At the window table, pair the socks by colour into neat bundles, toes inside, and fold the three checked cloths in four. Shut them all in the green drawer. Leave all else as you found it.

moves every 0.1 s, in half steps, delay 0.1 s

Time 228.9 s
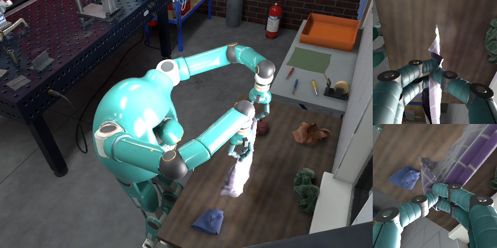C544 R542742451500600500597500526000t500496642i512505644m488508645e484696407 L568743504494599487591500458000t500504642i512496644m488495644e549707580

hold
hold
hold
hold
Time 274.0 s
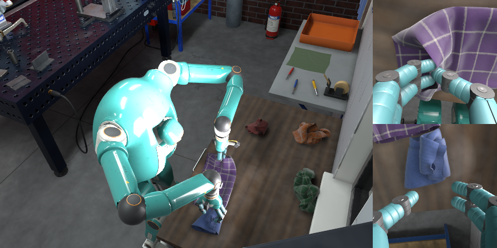C544 R513792417500600500587500450044t500469646i512530647m488530647e452714379 L531807502500600500469500405000t500504642i512494644m488494644e550734573

L499498498
hold
hold
hold
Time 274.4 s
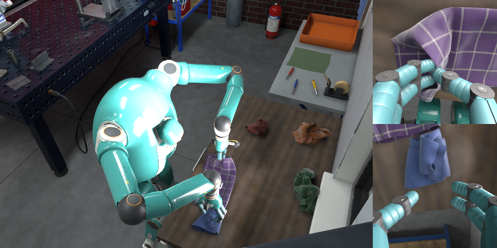C544 R513792418500600500587500450044t500469646i512530647m488530647e452714379 L531806502500600500469500405000t500504642i512494644m488494644e550734572

hold
hold
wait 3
L502506504
L502512508
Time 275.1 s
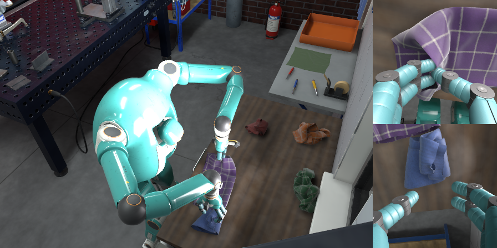C544 R513792418500600500587500450044t500469646i512530647m488530647e452714379 L531806502500600500470500405000t500504642i512494644m488494644e550734572

L502518514
L502524517
L502526519
L502524519
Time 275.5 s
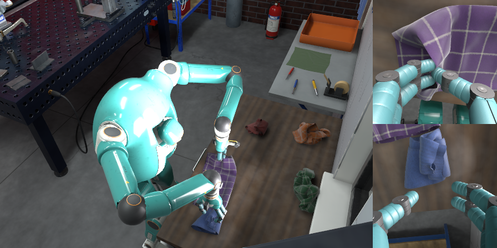C544 R513792418500600500587500450044t500469646i512530647m488530647e452714379 L531810504500600500470500405000t500504642i512494644m488494644e550736575

L502524519
L502522517e497502512
L502518513
L502514508
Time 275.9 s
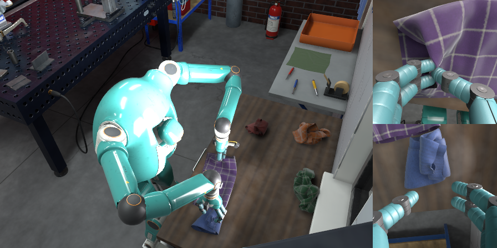C544 R513792418500600500587500450044t500469646i512530647m488530647e452714379 L531815508500600500469500405000t500504642i512494644m488494644e549737578

L501514511
L501514511
L502512508
L500508504
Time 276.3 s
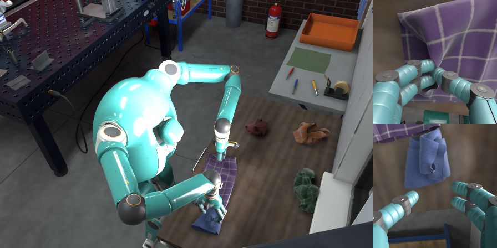C544 R513792417500600500587500450044t500469646i512530647m488530647e452714379 L532818511500600500469500405000t500504642i512494644m488494644e548738580

hold
hold
L500500500
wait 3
L501500502
Lt500487493i500512495m500512495
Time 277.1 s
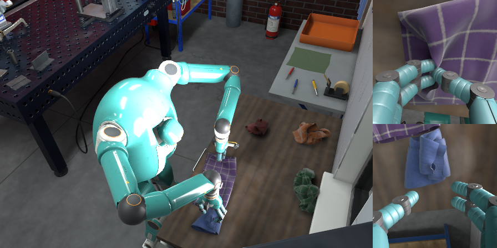C544 R513792417500600500587500450044t500469646i512530647m488530647e452714379 L532819511500600500469500405000t500504642i512494644m488494644e548739581

L502500504t500491496i500508497m500508497
L503500505t500503501i500498500m500499500
L503500505t500510503i500492502m500493502
L502498504t500512503i500492502m500492502
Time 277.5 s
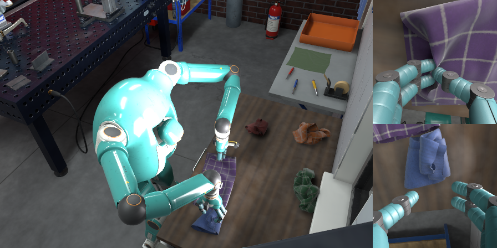C544 R513792418500600500587500450044t500469646i512530647m488530647e452714379 L532819512500600500469500405000t500505643i512493645m488493645e548739582

L500498504t500513503i500490502m500489502
L503498505t500506501i500495501m500494501
L503500505t500506500i500494500m500494500
L503500505t500503500
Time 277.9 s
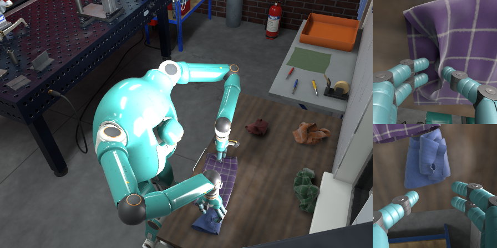C544 R513792417500600500587500450044t500469646i512530647m488530647e452714379 L533819513500600500469500405018t500518646i512484647m488483647e547738583

L501500506t500505500i500494500m500495500
Li500496500
L502500504t500505500i500495500m500495500
L503498505
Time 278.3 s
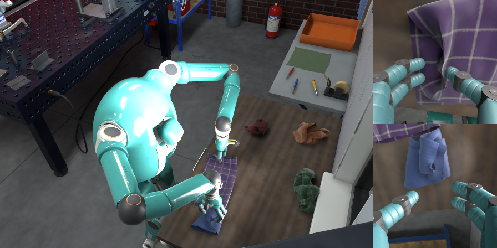C544 R513792418500600500587500450044t500469646i512530647m488530647e452714379 L533819514500600500469500405028t500523645i512478647m488478647e547738584

L503490505t500504500i500495500m500495500
L502482504t500503500
L502476504t500503500i500496500m500496500
L501472502t500504500i500497500m500497500
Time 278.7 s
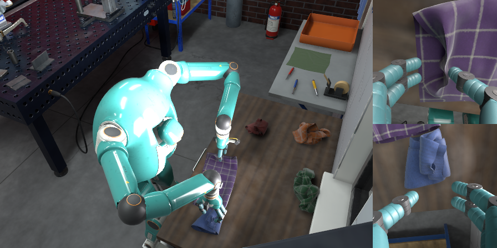C544 R513792418500600500587500450044t500469646i512530647m488530647e452714379 L533816515500600500469500405037t500527646i512473647m488474647e547736585

L501470502
L501470506i500498500m500498500
L502470514496494502500
L501472526494486501500
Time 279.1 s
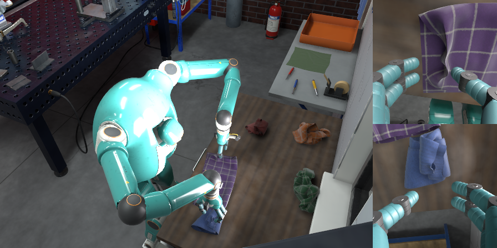C544 R513792417500600500587500450044t500469646i512530647m488530647e452714379 L533809516500600499470499405043t500531646i512471647m488471647e547732587

L503474539490478503500
L504474545488472503500
L505474547487470504500
L505474547486470502500
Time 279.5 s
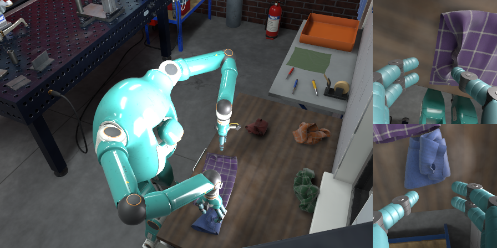C544 R513792418500600500587500450044t500469646i512530647m488530647e452714379 L534803525499600492487491401043t500531646i512470647m488470647e543727599

L503474547486470502500
L504474549487470504500
L504474549487472504500
L502476546488472503500
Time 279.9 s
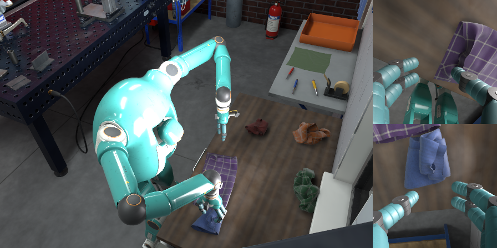C544 R513792418500600500587500450044t500469646i512530647m488530647e452714379 L535797535500598481510481402044t500531646i512470647m488470647e532717615

L503480539490476503500
L503486525492484502500
L502492513496492500500
hold
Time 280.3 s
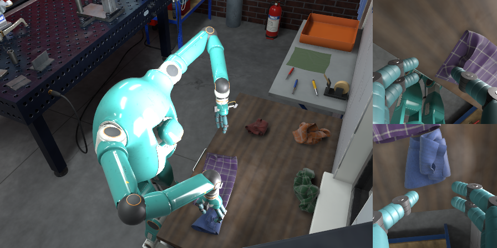C544 R513792418500600500587500450044t500469646i512530647m488530647e452714379 L535793542502597474525474407044t500531646i512470647m488470647e521708624

hold
hold
R506500513
R514500529 L501500502
R523500547500498500500
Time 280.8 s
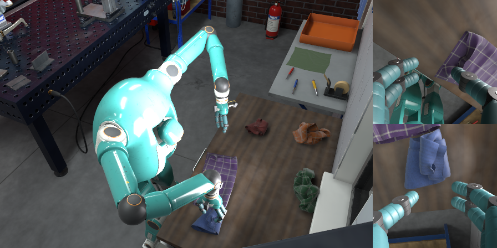C544 R514792419500600500587500450044t500469646i512530647m488530647e453714379 L535793542503596474525474407044t500531646i512470647m488470647e520707625

R529502559500496500500
R530502566e555504531
R529502564500498500500e554502534
R529500564500496500500
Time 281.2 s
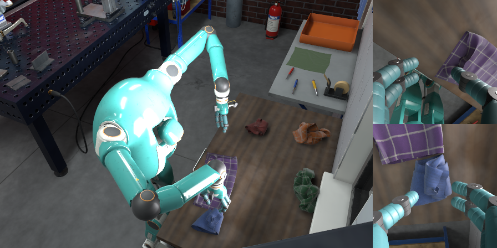C544 R519793431500600500588500452044t500469646i512530647m488530647e463716384 L535793542503597474525474407044t500531646i512470647m488470647e520707625

R529504564500496500500
R531500565
R529500564500496500500
R530502566
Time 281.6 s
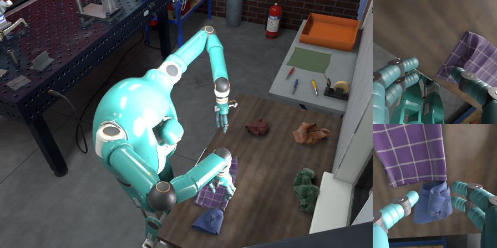C544 R525793445500600499589500454044t500469646i512530647m488530647e475717393 L535793542503597474525474407044t500531646i512470647m488470647e520707625

R530502566500496500500
R529502564e543502548
R529502564501496497500e540500550
R529504564
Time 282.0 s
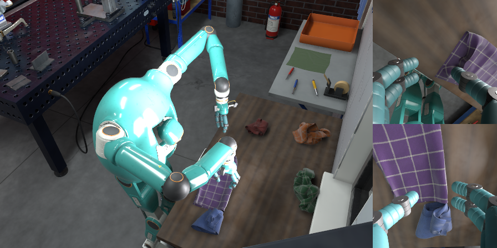C544 R532793459499600499590500456044t500469646i512530647m488530647e485719403 L535793542503597474525474407044t500531646i512470647m488470647e520707625

R529504564500496500500
R527510565500496500500
R525512566500494500500
R525514566500494500500
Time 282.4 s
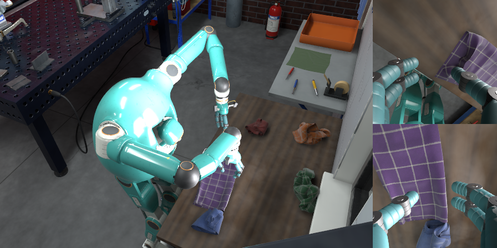C544 R538795473500600499591500459044t500469646i512530647m488530647e493721416 L535793542503597474525474407044t500531646i512470647m488470647e520707625

R527514565502494499500
R526514563501494497500
R524512564499496498500e521506567
R525512566500496500500e519506571
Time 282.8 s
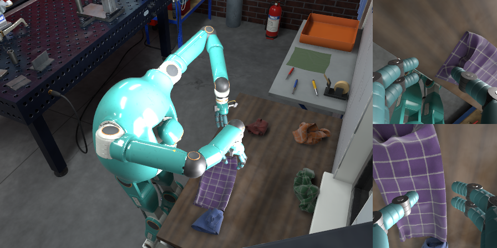C544 R543798488500600500593500463044t500469646i512530647m488530647e498724430 L535793542503597474525474407044t500531646i512470647m488470647e520707625

R525514566500494500500
R525514566502494499500
R525512561501494497500
R521510552
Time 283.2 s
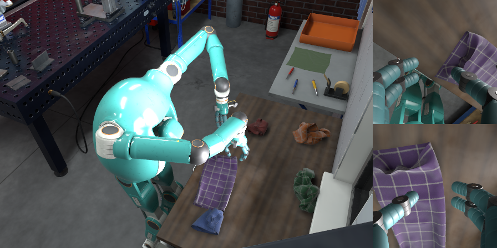C544 R548801502499600500594501467044t500469646i512530647m488530647e502727446 L535793542503597474525474407044t500531646i512470647m488470647e520707625

R516508537500498500500
R509504518500498500500
hold
hold
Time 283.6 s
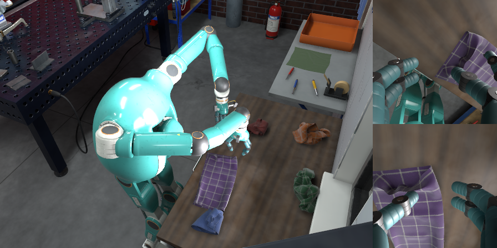C544 R552802510499600500595501469044t500469646i512530647m488530647e502729457 L535793542503597474525474407044t500531646i512470647m488470647e520707625

hold
R503498496t500504500i500495500m500496500 L493504490504504500500t500499500i500501500m500501500
R508498489500498500500t500504499i500497499m500497499 L488510479509508500500t500496499i500504499m500503499
R515496480500494500500t500512497i500491498m500491498 L482514467513514500500t500499500i500501500m500501500
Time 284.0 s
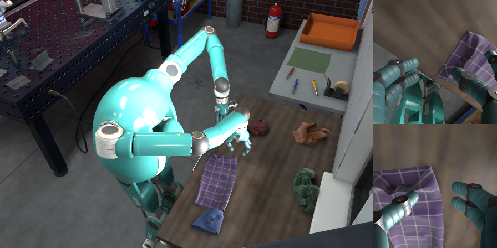C544 R552802510500600500595500469043t500469646i512530647m488530647e502729457 L535794542502597475524475406043t500531646i512470647m488470647e521708624

R517494476502494499500t500503500i500498500m500498500 L476518459518518500500t500496499i500503499m500503499e564546440
R519494475502494499500t500509498i500492499m500493499 L472520456521518499500t500501500i500499500m500500501
R519494475500494500500t500497502i500501501m500501501 L472518456521518499500
R517494476500494500500 L474518455520520499500i500499500m500499500
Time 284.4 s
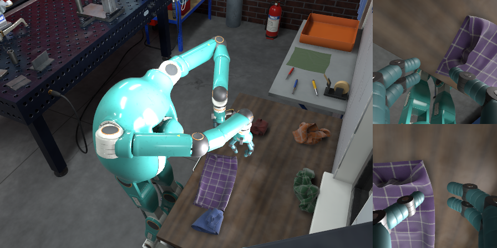C544 R556801505500600500596500473030t500477644i512524646m488524646e502728455 L530797533500599487513487402038t500528645i512473646m488473646e534718612

R517492476499494498500 L475520457519520498500
R515494480499494498500 L478526464513518498500
R513496485500494500500t500499500 L484530472504516500500
R510496489500496500500 L488532479500514500500
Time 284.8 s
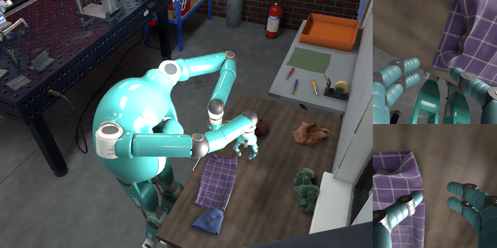C544 R559800500501600500598499478033t500475646i512524646m488524646e502728454 L525802524500600500498500400040t500529645i512472646m488472646e545728595

R508496489500496500500 L489532481498514501500
R509496487500496500500 L488532479500514500500
R509498487500496500500 L490530480500514500500
R507498492 L493526486500510500500
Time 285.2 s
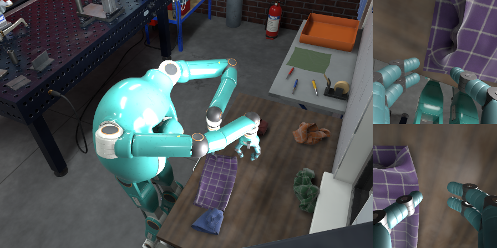C544 R561799498500600500598500481033t500474646i512525647m488525646e502728454 L522809520500600500488500401040t500529645i512472646m488472646e546735588

R505498496 L497522493
L499520498
L500518500
L500518500
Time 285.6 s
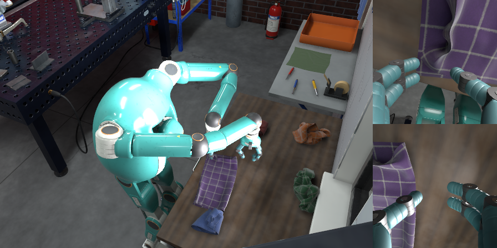C544 R562798497500600500598500482033t500474646i512525647m488525646e502728454 L521814518500600501483501401040t500529645i512472646m488472646e546739586

L500518500
L500518500
L500516500
L500514500
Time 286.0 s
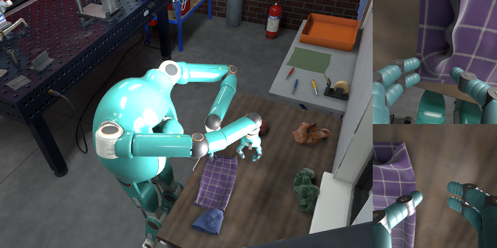C544 R562798497501600500598500482033t500474646i512525647m488525646e502728454 L521818518500600501483501401040t500529645i512472646m488472646e546741585

L500510500
hold
L500502500
Lt500496500i500503500m500503500
Lt500493499i500505499m500505499
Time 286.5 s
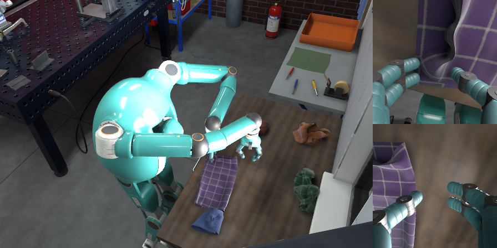C544 R562798496501600500598500482033t500474646i512525647m488525646e502728454 L521821518500600500483500401040t500529645i512472646m488472646e545743585

Lt500490498i500508499m500508499
Lt500485495i500512497m500512497
Lt500485495i500513497m500513497
Lt500490497i500509498m500509498
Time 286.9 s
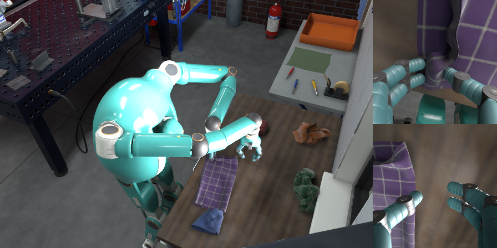C544 R562799497500600500598500482033t500474646i512525647m488525646e502728454 L521821518500600501483500401018t500516642i512481644m488481645e545743585

R500500500 Lt500497500i500504500m500504500
Lt500502502i500501501m500501501
Lt500503503i500499502m500499502
Lt500503503
Lt500501502i500500501m500500501
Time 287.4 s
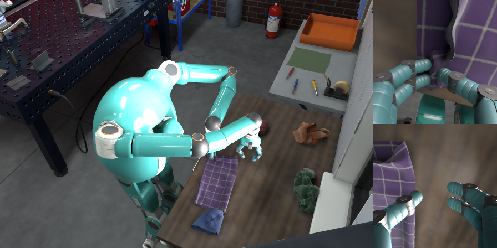C544 R562799497501600500598500482033t500474646i512525647m488525646e502728454 L521821518500600501483500401008t500512642i512487644m488487644e545743585

Lt500498500i500502500m500502500
Lt500496499i500503500m500504499
Lt500491497i500507498m500507498
Lt500490496i500508497m500508497
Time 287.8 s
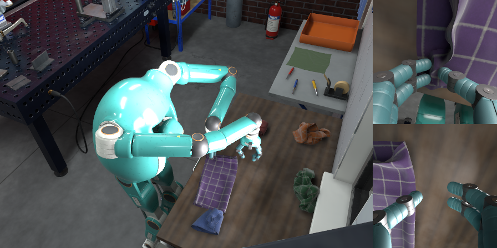C544 R562799497501600500598500482033t500474646i512525647m488525646e502728454 L521821518500600501483500401007t500512643i512488645m488488645e545743585

Lt500487494i500511496m500511496
Lt500487494i500511496m500511496
L500502500t500485492i500512495m500512495
Li500513495m500513495
Lt500484491m500513494
hold
Li500514494m500513494
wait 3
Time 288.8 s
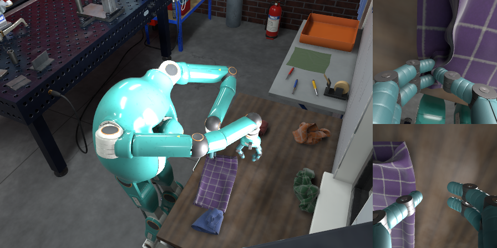C544 R562799497500600500598500482033t500474646i512525647m488525646e502728454 L521821518500600501483500401000t500507642i512492645m488493644e545743585

hold
L500498500
L498494501
L497488504
L497484504
L497484504
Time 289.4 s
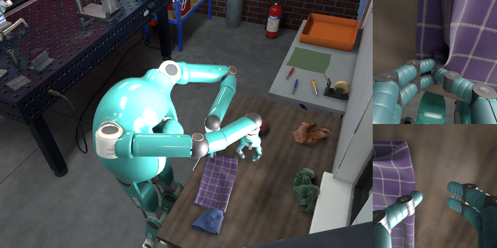C544 R562799497500600500598500482033t500474646i512525647m488525646e502728454 L521819518500600501483500401000t500507642i512493645m488493644e545742586

L495484504e504484503
L496484506
L495486507
L495490507
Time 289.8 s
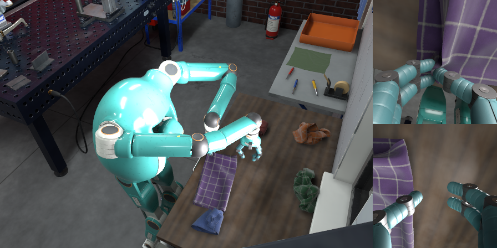C544 R563798496501600500598499482033t500474646i512525647m488525646e502728454 L520815519500600500483500401000t500507642i512493645m488493644e546739586

L497492504
hold
hold
hold
L496502502
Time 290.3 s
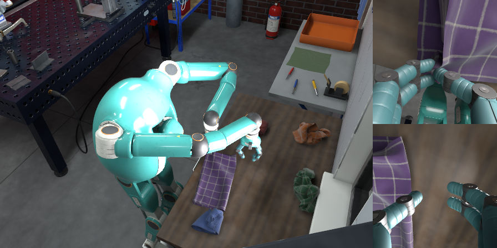C544 R562799497500600500598500482033t500474646i512525647m488525646e502728454 L519814520500600500483500401000t500507642i512493645m488493644e546738587

L495506504
L492508506
L490510507
L488512508
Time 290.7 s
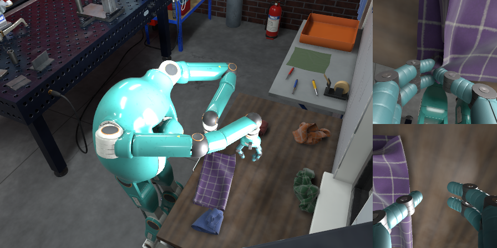C544 R562799497501600500598500482033t500474646i512525647m488525646e502728454 L518815521500600500483500401000t500507642i512493645m488493644e546739588

L488510508
L488508508
L486506509
L486504509
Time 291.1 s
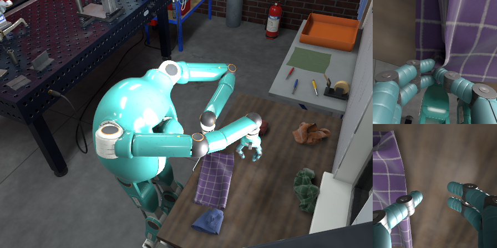C544 R562799497501600500598500482033t500474646i512525647m488525646e502728454 L515817523500600500483500401000t500507642i512493645m488493644e545741589

L487504511
L487504511
L486504509
L488502508
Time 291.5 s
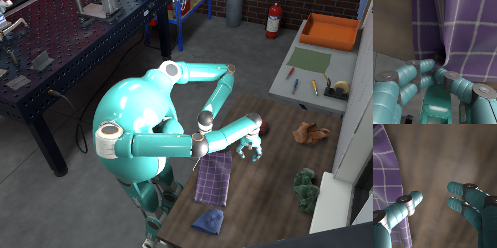C544 R562799497501600500598500482033t500474646i512525647m488525646e502728454 L512818525500600500483500401000t500507642i512493645m488493644e544742590

L492502506
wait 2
L500500500
hold
Lt500484492
L501498502t500485492i500513494
L501494502t500486493i500512495m500512495
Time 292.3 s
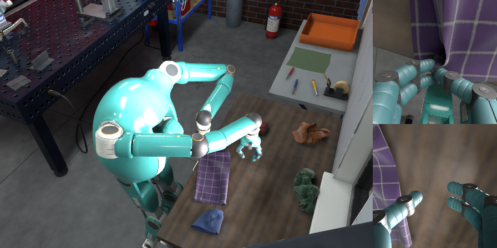C544 R562799497501600500598500482033t500474646i512525647m488525646e502728454 L511819526500600500483500401000t500506642i512493645m488493644e544743590

L500490504t500491496i500508497m500508497
L500490504t500501500i500500499m500499500
L502492504t500508503i500494502m500493502
L502494504t500511503i500491502m500491502
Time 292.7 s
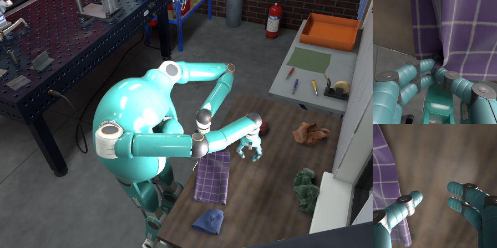C544 R562799497501600500598500482033t500474646i512525647m488525646e502728454 L511817526500600500483500401000t500506643i512493645m488493645e544742591

L503496505t500512503i500490502m500490502
L503498505t500506501i500495501m500495501
L501498506t500505500i500495500m500495500
L501498506m500496500
